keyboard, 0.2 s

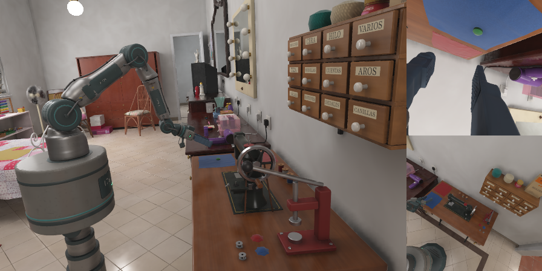R -12 404 1453, 82 50 27, -31 0 95, 63. Camera 1278, -2 25 97, 100 8 0

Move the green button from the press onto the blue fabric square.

> r2 s1
